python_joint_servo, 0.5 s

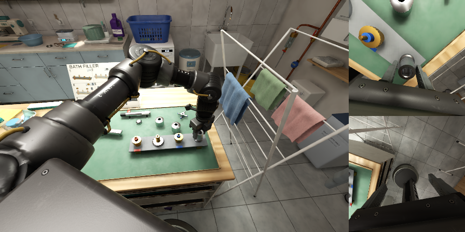R joints 159 38 -144 143 -50 29 -155, 340 -300 326, 0 0 -100, -42 -91 0, 110. L joints 94 9 -111 84 -70 6 44, 548 91 92, -1 0 -100, 86 -52 -1, 47. Torso joints 813. Base. Camera 124 34 650, 63 29 -72, 42 -91 0
right.servo_j([2.773, 0.657, -2.520, 2.495, -0.872, 0.500, -2.703])
right.gripper.move(0.110)
left.servo_j([1.639, 0.155, -1.936, 1.464, -1.228, 0.109, 0.770])
left.gripper.move(0.047)
torso.move(0.813)
base.move(0.000, 0.000, 0.000)

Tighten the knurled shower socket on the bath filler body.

right.servo_j([2.769, 0.659, -2.521, 2.497, -0.871, 0.493, -2.703])
left.servo_j([1.639, 0.151, -1.944, 1.460, -1.223, 0.113, 1.890])
torso.move(0.815)
